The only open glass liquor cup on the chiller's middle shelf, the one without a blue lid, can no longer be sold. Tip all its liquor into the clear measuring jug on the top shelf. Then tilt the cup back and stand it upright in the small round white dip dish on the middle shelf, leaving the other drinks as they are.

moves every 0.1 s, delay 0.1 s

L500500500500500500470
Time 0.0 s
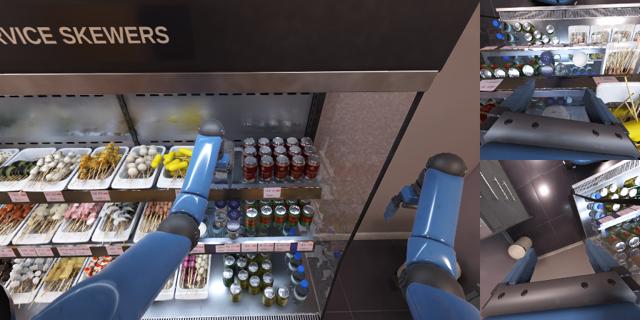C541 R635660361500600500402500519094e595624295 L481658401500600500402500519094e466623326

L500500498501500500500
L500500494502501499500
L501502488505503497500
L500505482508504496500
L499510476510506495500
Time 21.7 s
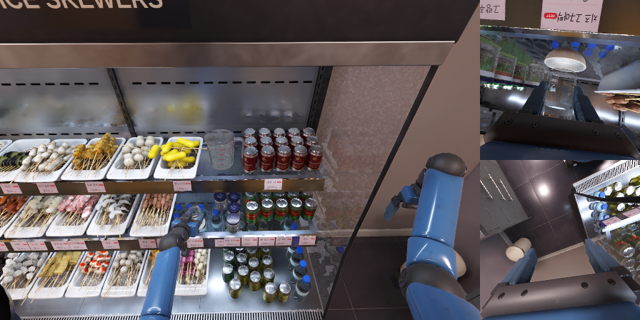C541 R635661361500600500402500519094e595623295 L455705399515550585402500518052e451659271

L500509500
L499512499
L499511499
L500510499
L500507500
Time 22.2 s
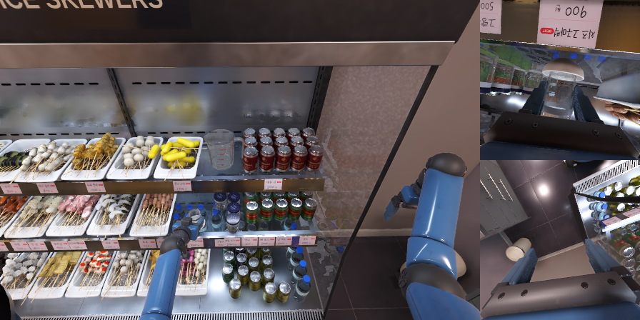C541 R635661361500600500402500519094e596623295 L455711399515550585402500518052e450659272

L500506500
L500504500
hold
hold
L500500499500500500527
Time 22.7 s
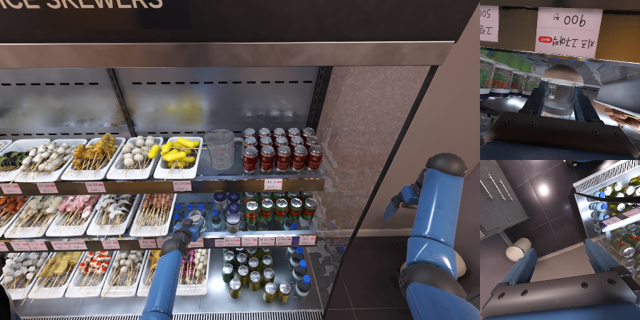C541 R635661361500600500402500519094e595623295 L455713399515550585402500518052e450659273

hold
hold
L500500500
hold
hold
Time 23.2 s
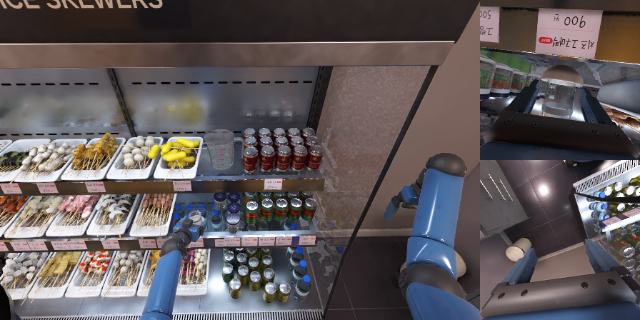C541 R635661361500600500402500519094e595623295 L455713399515550585402500518079e450659273

L500499499
L499497496
L498494491
L497489483
L496485475
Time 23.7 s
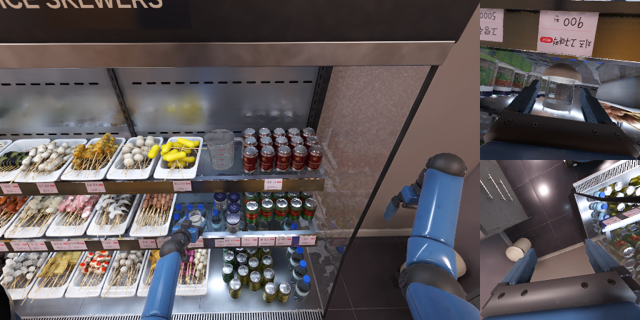C541 R635661361500600500402500519094e595623295 L454710395515550585402500518079e450660268

L494480468
L493477464
L494479466
L496483472
L497488481
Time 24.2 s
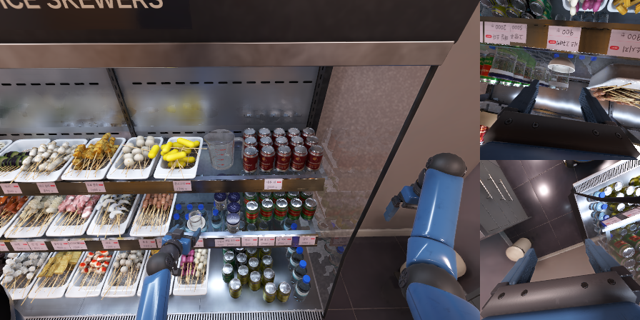C541 R635661361500600500402500519094e595623295 L452700379515550585402500518079e452661252

L498493489
L499497495
hold
hold
hold
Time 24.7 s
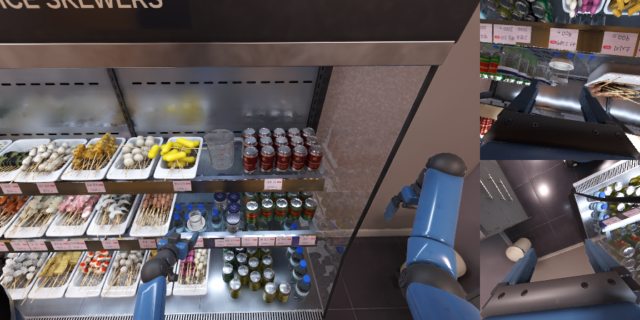C541 R635661361500600500402500519094e595623295 L451698374515550585402500518079e453661245

hold
hold
hold
hold
hold
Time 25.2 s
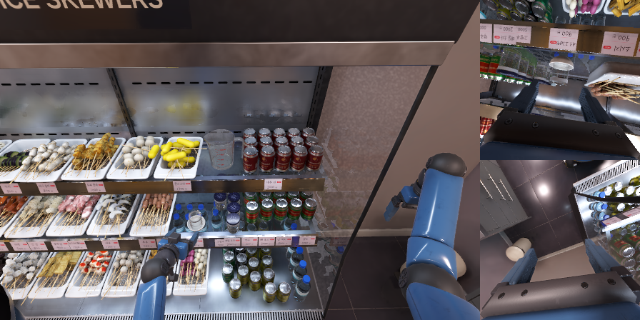C541 R635661361500600500402500519094e595623295 L451698374515550585402500518079e453661245

hold
hold
hold
hold
hold
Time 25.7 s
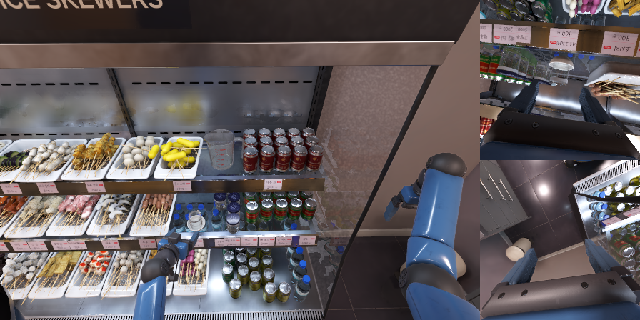C541 R635661361500600500402500519094e595623295 L451698374515550585402500518079e453661245

hold
hold
hold
hold
hold
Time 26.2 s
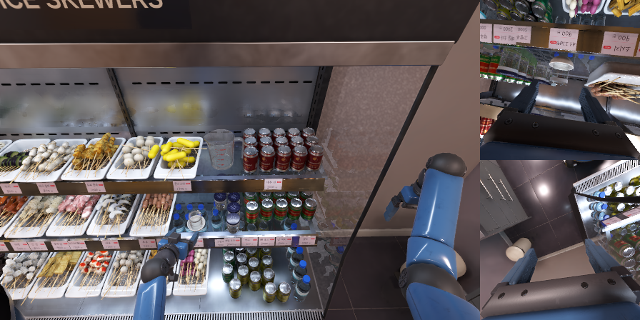C541 R635661361500600500402500519094e595623295 L451698374515550585402500518079e453661245

done
